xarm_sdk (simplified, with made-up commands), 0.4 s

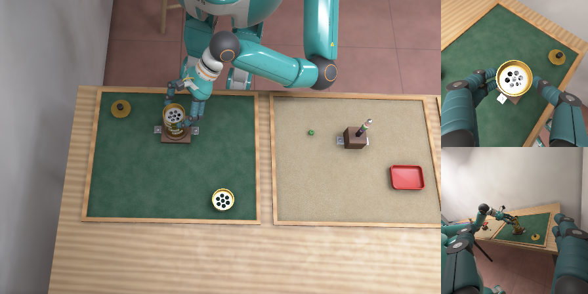R 250 -360 313, 72 69 -7, 63 -70 -33, 126, tips 0 -75 146, 12 74 147, -12 74 147. L 494 -13 111, 48 -41 -78, -65 -76 0, 56, tips 0 37 145, 12 -36 147, -12 -35 146. Base. Camera 928 184 1122, -34 -5 -94, -25 97 3
right.set_servo_cartesian([250.3, -359.7, 313.4, -102.3, -70.1, -34.7])
right.set_gripper_position(850)
right.move_thumb(0.0, -74.9, 145.6)
right.move_index(11.5, 73.6, 146.7)
right.move_middle(-11.5, 73.6, 146.7)
left.set_servo_cartesian([494.1, -13.0, 111.5, -179.9, -39.0, -40.7])
left.set_gripper_position(374)
left.move_thumb(0.0, 36.8, 145.4)
left.move_index(11.5, -36.3, 146.6)
left.move_middle(-11.5, -35.3, 146.4)
base.move(0.0, 0.0, 0.0)

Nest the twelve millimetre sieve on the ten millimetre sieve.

right.set_servo_cartesian([250.2, -359.7, 313.7, -102.3, -70.1, -34.7])
left.set_servo_cartesian([509.9, 3.9, 145.5, -179.9, -39.1, -40.8])
left.set_gripper_position(490)
left.move_thumb(0.0, 45.8, 145.4)
left.move_index(11.5, -44.3, 146.6)
left.move_middle(-11.5, -44.3, 146.4)
